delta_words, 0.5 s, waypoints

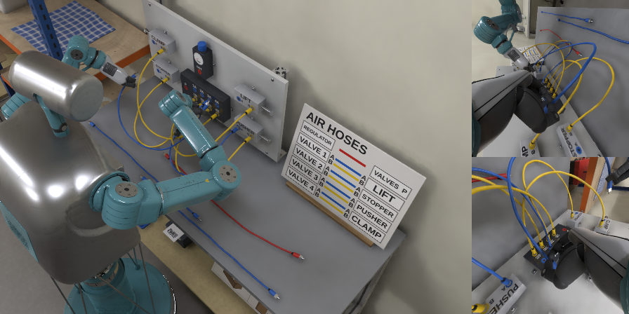R -110 1133 1144, 74 60 30, -57 31 76, 0, tips 18 37 106, 20 54 108, 6 45 62. L -377 1112 1274, 35 77 53, -78 -7 63, 0, tips 17 -35 107, 19 -50 108, 7 -45 63. Base. Camera 1337, 0 77 64, 100 0 0

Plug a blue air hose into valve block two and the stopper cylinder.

R left 1 down 1 away 5 tipleft 1t500506497i500495497m500500501 L left 6 up 2 away 3 tipnear 1 tipleft 1 open 1t501494497i501506496m500500500 B500500500
